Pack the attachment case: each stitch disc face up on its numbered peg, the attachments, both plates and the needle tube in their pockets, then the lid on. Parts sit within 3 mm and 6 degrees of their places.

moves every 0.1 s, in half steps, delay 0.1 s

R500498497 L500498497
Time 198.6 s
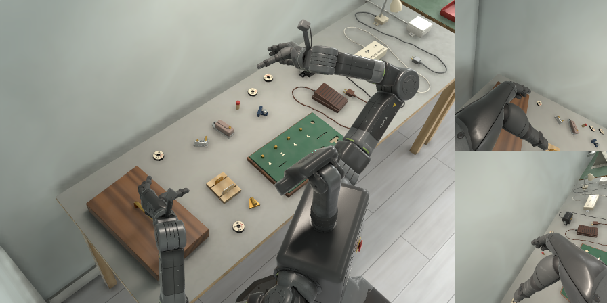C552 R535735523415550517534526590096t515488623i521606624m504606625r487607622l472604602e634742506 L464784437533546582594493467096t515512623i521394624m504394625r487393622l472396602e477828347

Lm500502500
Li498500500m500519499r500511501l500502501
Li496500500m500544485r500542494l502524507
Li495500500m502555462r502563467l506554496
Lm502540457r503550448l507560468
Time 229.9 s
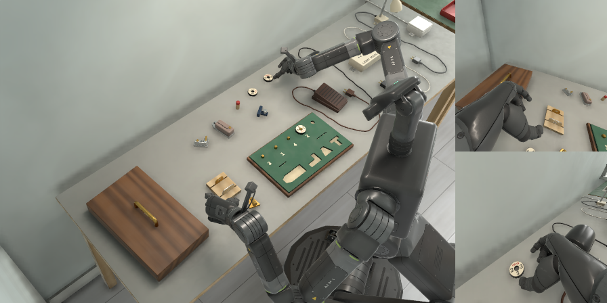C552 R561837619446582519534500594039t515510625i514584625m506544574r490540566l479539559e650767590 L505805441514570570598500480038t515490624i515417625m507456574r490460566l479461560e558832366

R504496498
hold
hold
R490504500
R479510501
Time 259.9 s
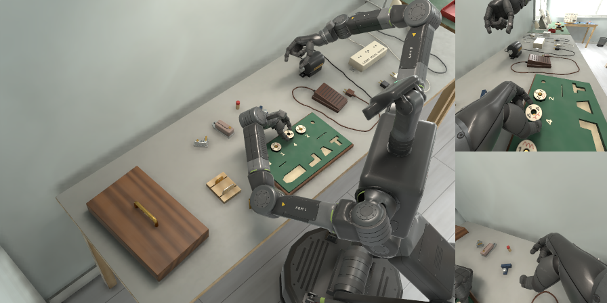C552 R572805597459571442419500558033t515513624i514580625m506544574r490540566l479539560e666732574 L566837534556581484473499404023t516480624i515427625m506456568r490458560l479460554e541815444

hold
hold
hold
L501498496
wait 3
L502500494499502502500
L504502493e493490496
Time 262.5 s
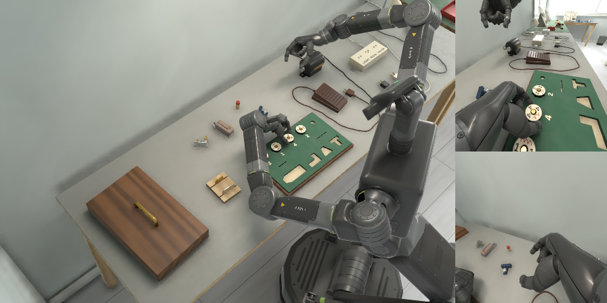C552 R572805597459571442419500558033t515513624i514580625m506544574r490540566l479539560e666732574 L566841532555582483472499404026t516482625i515425625m506456568r490458560l479460554e540814442

Lm500500504r500500502l500501502
Lt499503500m500500505l500502503
Lm500500504r500500502
L501490498i500499500m500500503r500500502l500500502
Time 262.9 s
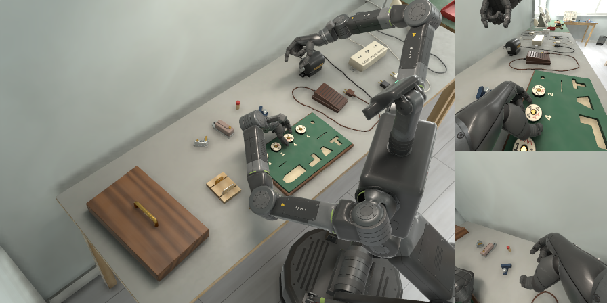C552 R572805597459571442419500558033t515513624i514580625m506544574r490540566l479539560e666732574 L566841532555582483472499404033t515486625i515421625m506456572r490458562l479461557e540814442

L501474498
L497460500502496501500r500500502l501500502
L493452505502486501500l501500502
L486460511500476500500
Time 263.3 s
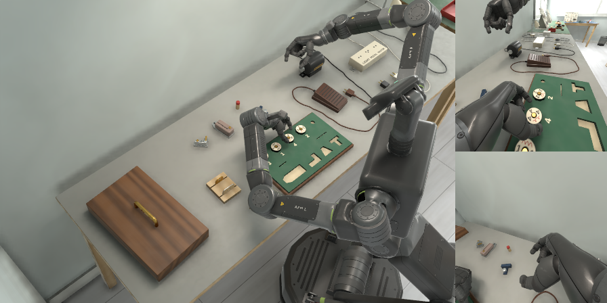C552 R572805597459571442419500558033t515513624i514580625m506544574r490540566l479539560e666732574 L566836533555582485475499403033t515487625i515420625m506457574r490458564l479461559e540813442

L480474515501468498500r500501501
L478490518501464498500
L478496518500460500500
L479498519500460500500r500501501e491496482
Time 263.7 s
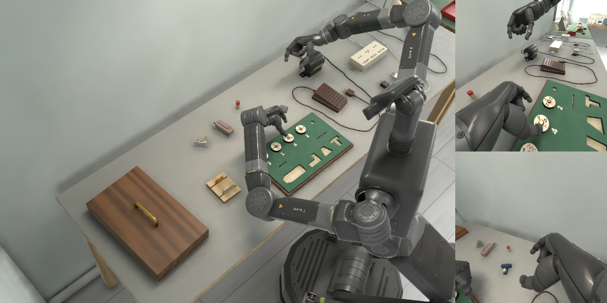C552 R572805597459571442419500558033t515513624i514580625m506544574r490540566l479539560e666732574 L562831536558582496493499400033t515487625i515420625m506457574r490459565l479461560e537811439

L479498519502460501500
L479498519502460501500
L479498519502460501500
L478498521500460500500
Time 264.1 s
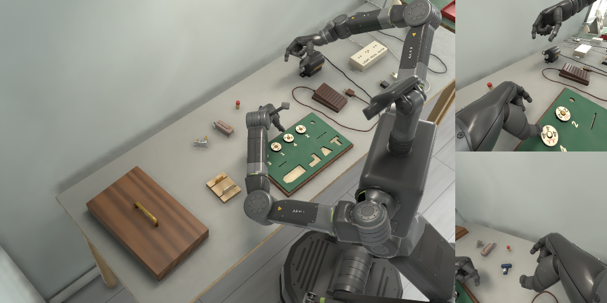C552 R572805597459571442419500558033t515513624i514580625m506544574r490540566l479539560e666732574 L557831542556582514525499403033t515487625i515420625m506457574r490460566l479461560e536811435

L478498521500460500500
L481496520502462501500
L482498519502460501500
L482498519500460500500
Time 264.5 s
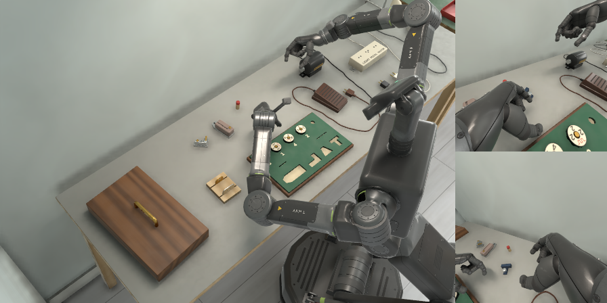C552 R572805597459571442419500558033t515513624i514580625m506544574r490540566l479539560e666732574 L552832548549582529551500414033t515487625i515420625m506457574r490460566l479461560e536811435

L481498520500460500500
L479496522502460501500
L481498520502460501500
L481498520500460500500e513500529
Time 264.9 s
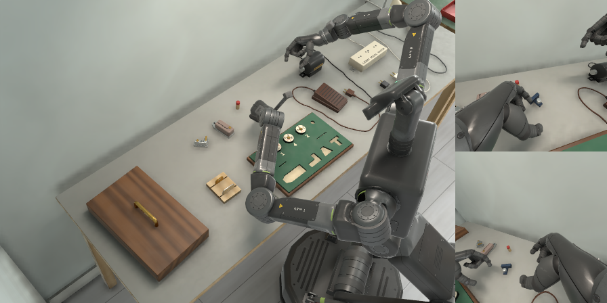C552 R572805597459571442419500558033t515513624i514580625m506544574r490540566l479539560e666732574 L548831553539582542573500431033t515487625i515420625m506457574r490460566l479461560e537812438

L482498522500462500500e512490533
L481496520500462500500e506478533
L483496517500464500500e505472532
L486500514502470501500e503468531
